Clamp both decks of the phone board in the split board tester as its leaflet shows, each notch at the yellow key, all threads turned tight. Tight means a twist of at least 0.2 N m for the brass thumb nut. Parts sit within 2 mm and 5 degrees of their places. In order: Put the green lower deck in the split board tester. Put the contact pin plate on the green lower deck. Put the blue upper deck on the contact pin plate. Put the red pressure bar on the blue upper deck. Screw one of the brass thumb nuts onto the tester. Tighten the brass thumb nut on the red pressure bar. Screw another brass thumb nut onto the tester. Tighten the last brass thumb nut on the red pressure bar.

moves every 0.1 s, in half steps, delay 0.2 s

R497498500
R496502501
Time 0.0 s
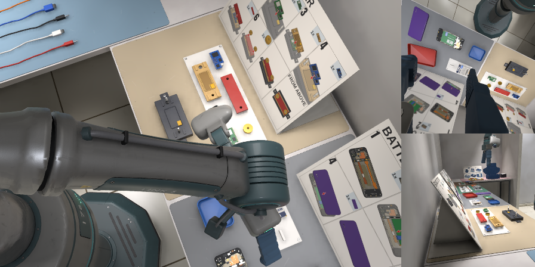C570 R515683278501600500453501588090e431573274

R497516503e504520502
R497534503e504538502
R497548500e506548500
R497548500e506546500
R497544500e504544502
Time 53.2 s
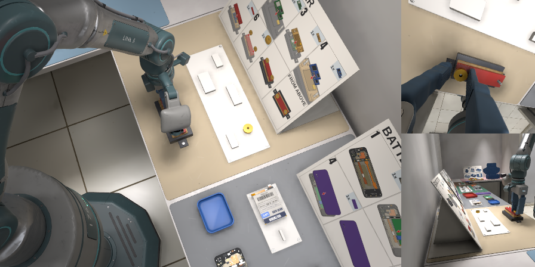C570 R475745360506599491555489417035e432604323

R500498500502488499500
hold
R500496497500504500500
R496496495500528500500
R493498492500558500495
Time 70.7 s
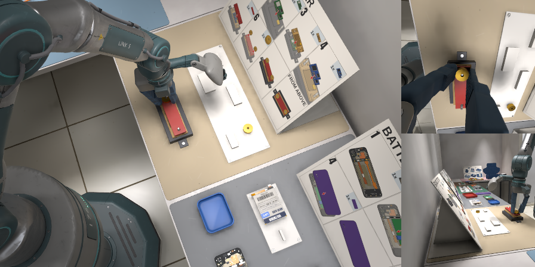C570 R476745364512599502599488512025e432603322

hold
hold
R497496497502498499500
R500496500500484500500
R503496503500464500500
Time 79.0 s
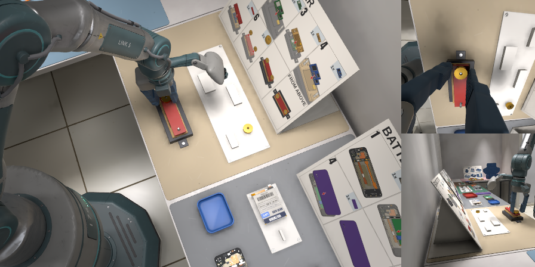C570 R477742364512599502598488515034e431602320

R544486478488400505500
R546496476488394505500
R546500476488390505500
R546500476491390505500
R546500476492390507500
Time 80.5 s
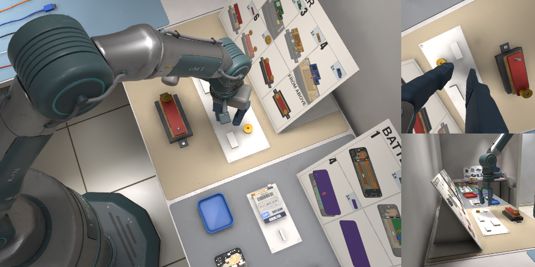C570 R512740347498600494401499511031e453613313

R546502476502392511500
R544512478502398511500
R538522480501410510500
R524530488501442507500
R509530495501474502500
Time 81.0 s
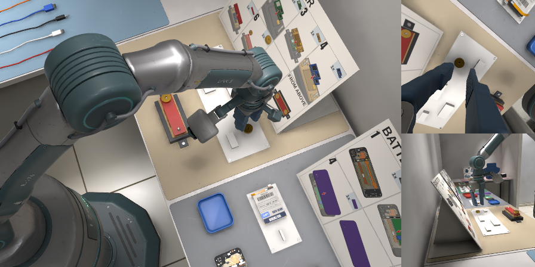C570 R524743341494599491433490427031e461621311

R500520497
hold
hold
hold
R498496501500500500500
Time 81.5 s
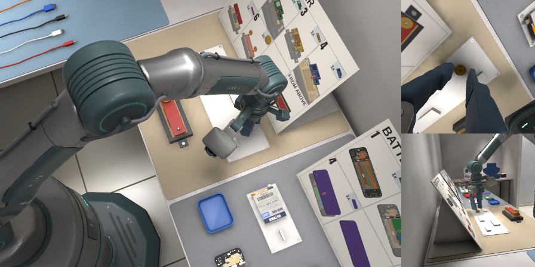C570 R526748340494599491442489419031e463624312

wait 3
R499498498
R499500498500498500500
R499506498500492500500
R499514498500486500500
R499520498500488500500
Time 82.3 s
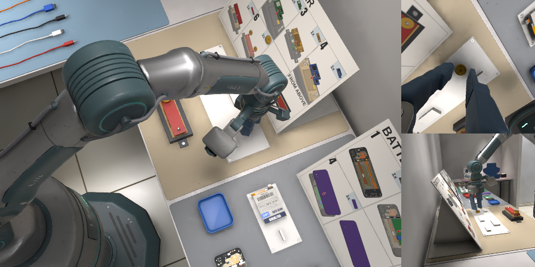C570 R526748341494599491443489419031e464625312

R499520498
R499518498
R499514498
R499508498
hold
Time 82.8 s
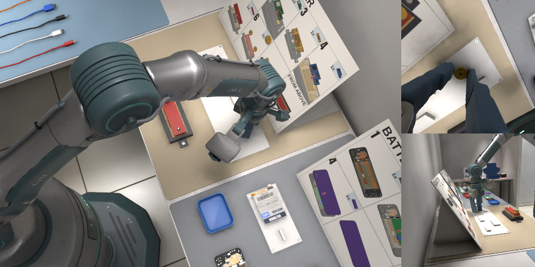C570 R526754340494599491448489415031e465628313

hold
R497496500500500500488
hold
hold
R499498498
hold
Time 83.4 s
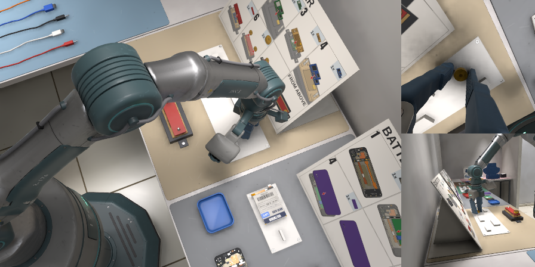C570 R526754341494599491448489415025e465628313

hold
R499498498500500500492
hold
hold
R497478500
R494458500500496500500
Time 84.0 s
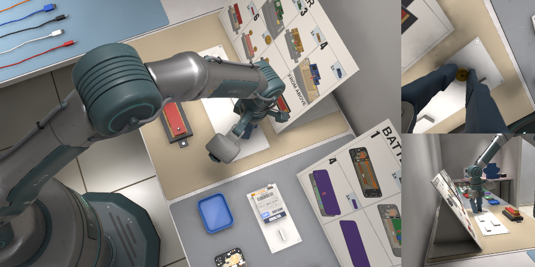C570 R526754340494599490448489415024e465628313

R476436500502482499500
R449430496502462499500
R418446494502438499500
R397472494503418500500
R386486493500410500500
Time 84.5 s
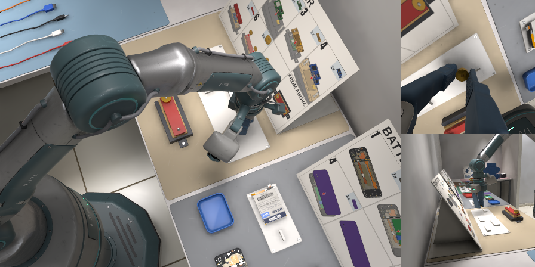C570 R519742340497600491465490407024e455614310

R386486493500410500500
R388486493497414500500
R401490493497422500500
R431504493497446500500
R462516496498470501500
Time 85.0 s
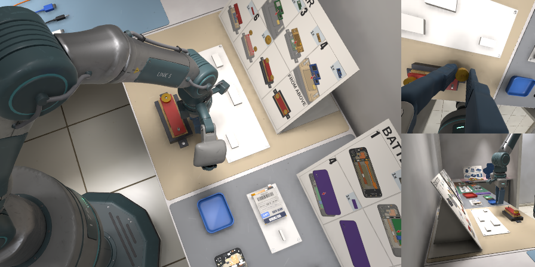C570 R490739339506599491543489410024e437599309

R486514499
hold
hold
hold
R499498498
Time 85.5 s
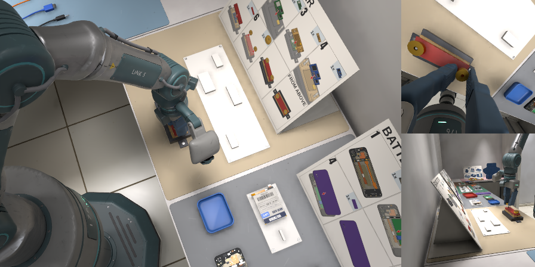C570 R483741339507599491560489421024e436599310

hold
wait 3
R499504498502498499500
R497512497
R497518497
R499516496
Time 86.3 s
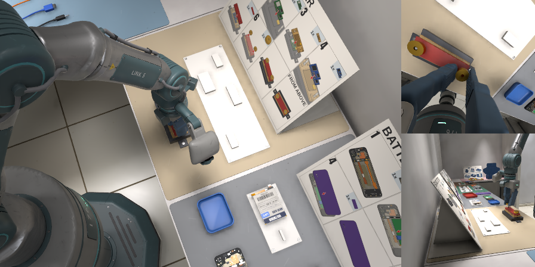C570 R483742339508599492560489421024e436600311

R499508498
hold
hold
R497498497501530502500
R493498495501564502500
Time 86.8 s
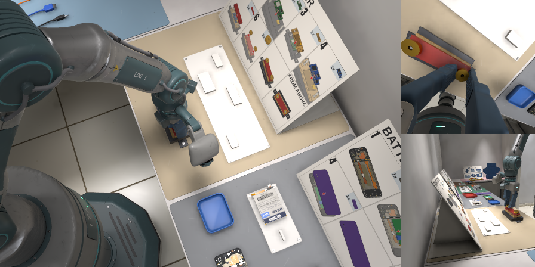C570 R483745339508599492560489421024e437601312

R490498495500592500500
R487498498500612500500
R487498500500620500500
R487498503500622500500
R488498508501622502500
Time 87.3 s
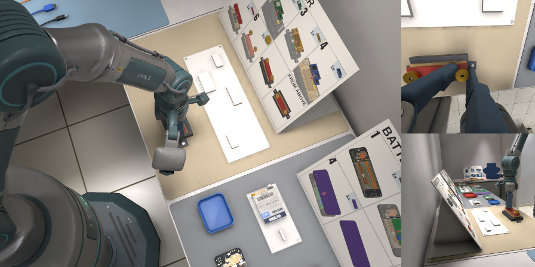C570 R480745338499599490482490402024e439602312

R489498509501624502500
R494498511501624502500
R496498514501622502500
R499498514501622502500
R502498514501624502500
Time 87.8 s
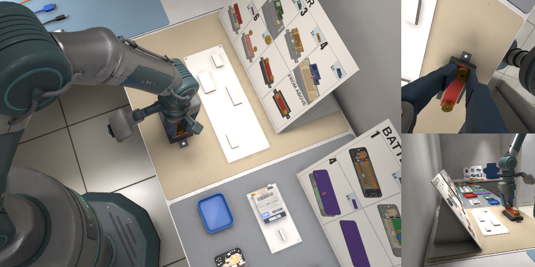C570 R478745341490599497404490473024e441602311

R506498513503624500500
R509498511502622499500
R511498509500622500500
R514498507503622500500
R515498505502624499500
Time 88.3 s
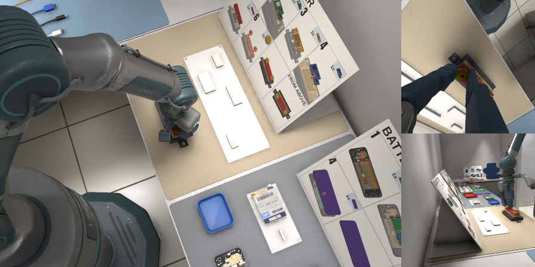C570 R479745344493599508434489574024e440601309

R517498501502622499500
R516498497502618499500
R515498495502614499500
R512498492502608499500
R511498491502604499500
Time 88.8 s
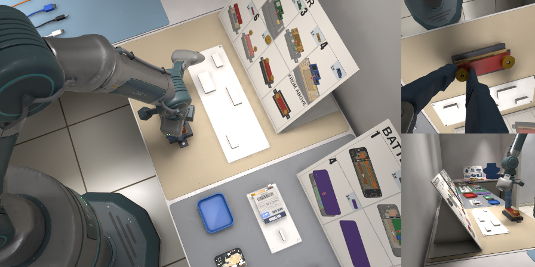C570 R482745344504599511535489593024e439600308

R509498489500602500500
R507498486500602500500
R504498486499598498500
R502498487499582498500
R502498490500562500500
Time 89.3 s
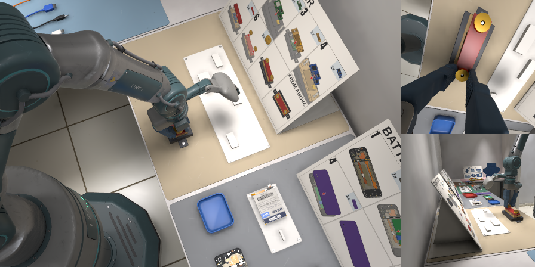C570 R484745342511599504596488527024e437600309

R500498494500536500500
hold
R500498497
hold
R500498497500500500511
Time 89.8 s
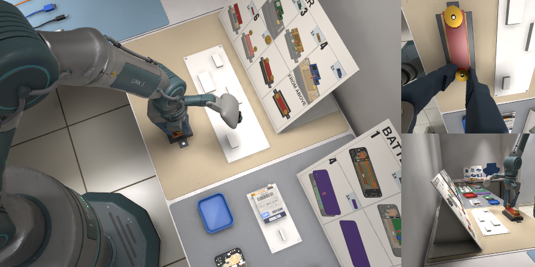C570 R484745341511599500599489498024e437600310

hold
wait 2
R499498498502496499500
R501498502502482499500
R504498505500464500500
R504498507500436500500
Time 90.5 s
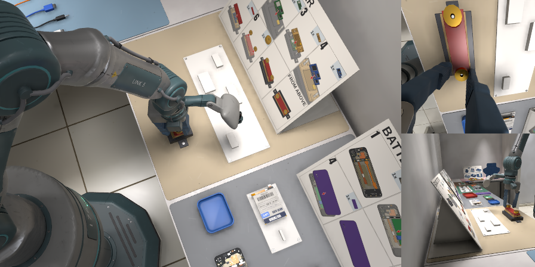C570 R485745341512599501599488500035e437600310

R498498510500410500500
R492496509500398500500
R489496512502394499500
R488496510502394499500
R485498507500392500500
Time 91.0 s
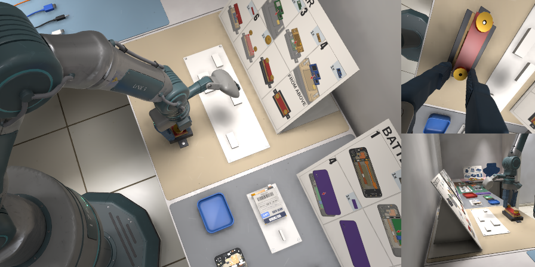C570 R485745344509599507576489565035e438600309

R485498505500390500500
R483498502501386502500
R483498499501384502500
R483498496500384500500
R485496492500386500500
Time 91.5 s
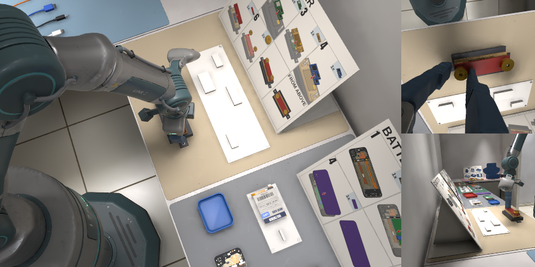C570 R481745345499599511486489598035e440601309

R485496489500386500500
R488498486500384500500
R491498484500384500500
R496498483498386501500
R497498481498386501500
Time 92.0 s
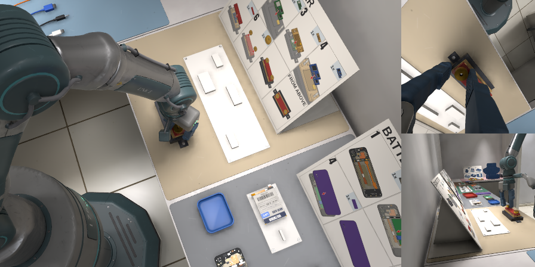C570 R478745343491600505407490536035e440602309

R500498482500386500500
R504498483499384498500
R507498486499384498500
R508498488499386498500
R512498490499386498500
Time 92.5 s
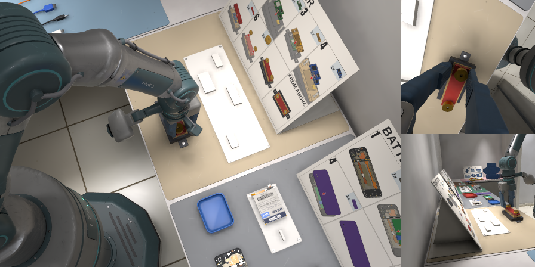C570 R478745339492600494423490437035e440602311

R513498491499386498500
R515498495499386498500
R514496498499386498500
R513496502500400497500
R507498505500424497500
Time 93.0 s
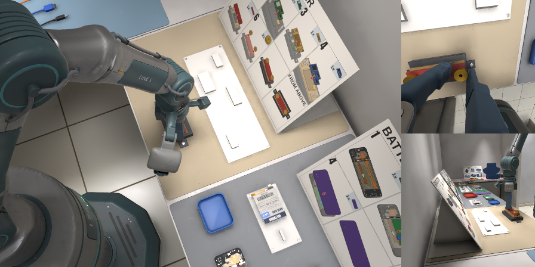C570 R482745337502599490516490402035e438601311

R502498506502454499487
R500496503500480500500
hold
hold
R497498497502518499495
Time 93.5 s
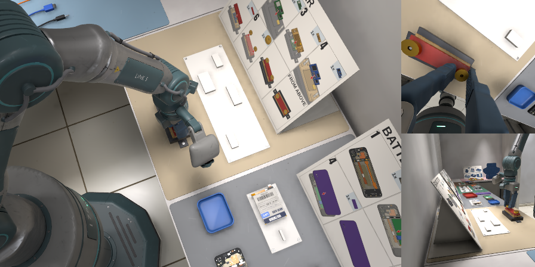C570 R483745339507599492561489422026e438601311

R495498497500546500500
R490496495500576500500
R487496498500602500500
R486498499501618502500
R486498502501622502500
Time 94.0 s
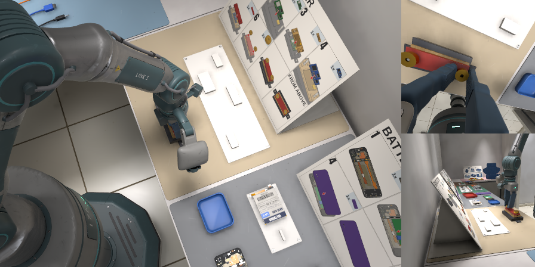C570 R482745338504599490525489404025e438601312

R487498506501622502500
R488498508501622502500
R491498511501622502500
R493498514501622502500
R496498514501622502500
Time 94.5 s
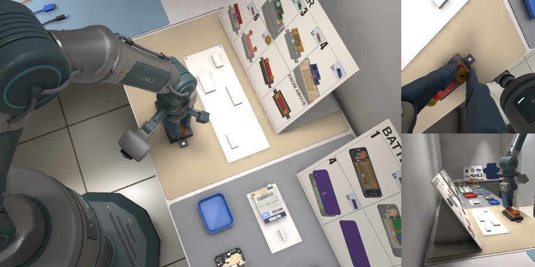C570 R479745339493600493425490435025e440602311

R500498516501622502500
R505498515503622500500
R507498515502622499500
R510498512502622499500
R513498510502622499500
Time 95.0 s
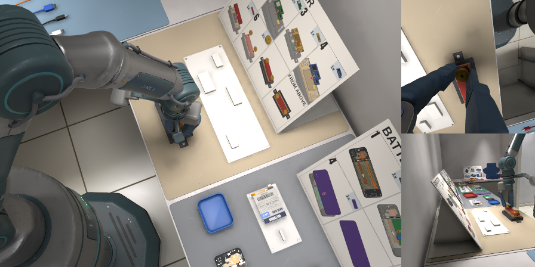C570 R478745343490599504408489538025e441602309

R515498505502622499500
R515498503502622499500
R517498498502620499500
R516498497502616499500
R515498493500612497500
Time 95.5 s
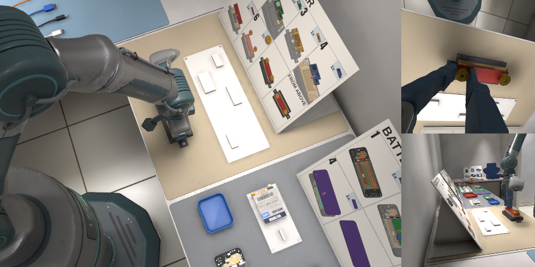C570 R481745345499599511494489599025e439601308

R513498491500606497500
R511498488502602499500
R508498488500602500500
R507498486500602500500
R504498486499592498500
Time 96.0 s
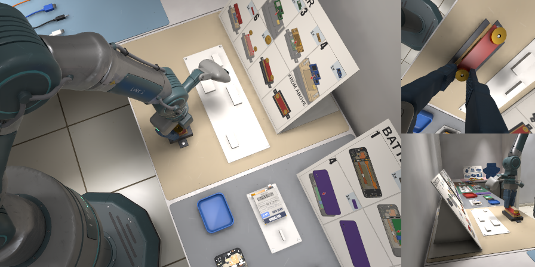C570 R484745343509599508580488559025e438600309

R501498489499574498500
R501498492500548500500
R500498494500522500500
hold
hold
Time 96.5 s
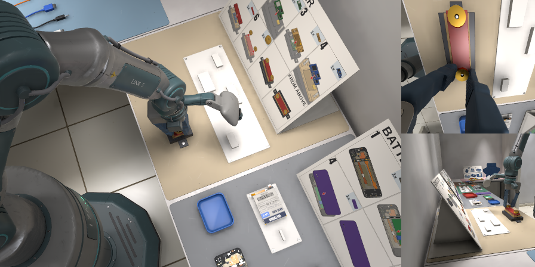C570 R484745341512599501599488498025e437600310

R500498497500498500511
hold
hold
hold
R499498498500498500500
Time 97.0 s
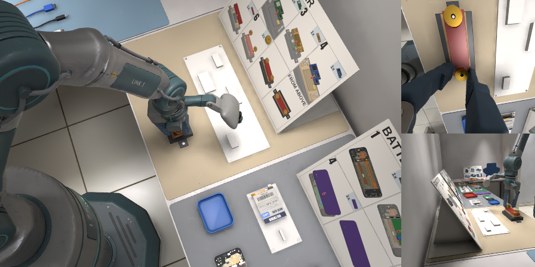C570 R485745341511599501599489498036e437600310

R501496502500484500500
R504498505500464500500
R502498509502434499500
R496498511502410499500
R494496511500398500500
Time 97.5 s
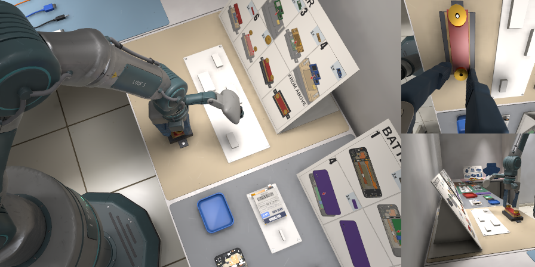C570 R485745342511599502598489516036e438600310

R491498511500396500500
R489498509502394499500
R485498507502392499500
R483496504500390500500
R483498502500386500500
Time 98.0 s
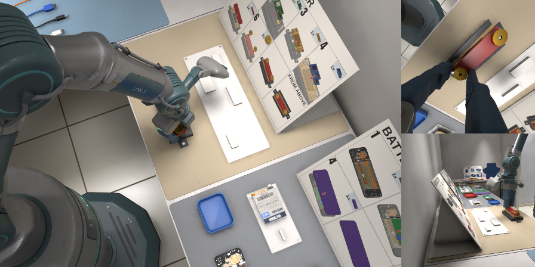C570 R484745345506599510545488588036e439600309

R483498499501384502500
R485498495501384502500
R485496492500386500500
R485498489500386500500
R487498488498384501500
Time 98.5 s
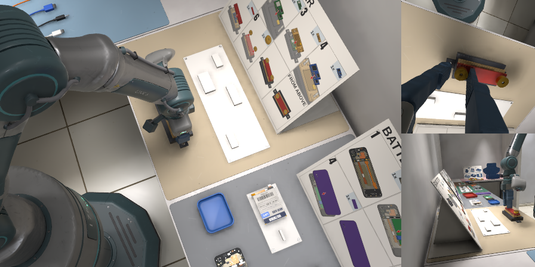C570 R480745345495599510446489584036e440601309

R491498484498384501500
R494498484500386500500
R497498481500386500500
R500498482499384498500
R504498483499384498500
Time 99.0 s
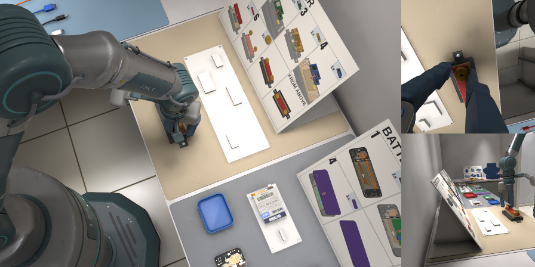C570 R477745342490599501401490495036e440602310

R507498486499386498500
R511498488499386498500
R512498490499386498500
R513498491499386498500
R515498495499386498500
